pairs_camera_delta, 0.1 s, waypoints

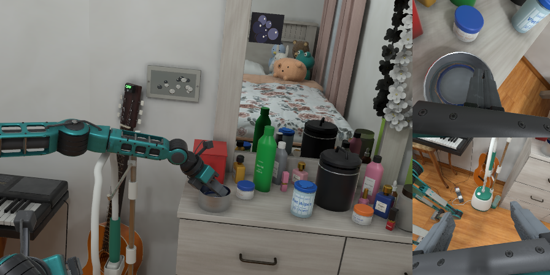R -273 240 720, -17 27 95, 93 -28 24, 94. L 48 171 1326, 64 62 46, 52 10 -85, 3. Camera 1389, 8 -94 -33

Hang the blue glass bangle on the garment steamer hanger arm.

R: position x=+0 y=+0 z=+0 | L: position x=+5 y=-45 z=-19 rotation rx=-0.2 ry=-0.1 rz=+0.3 grip=+1
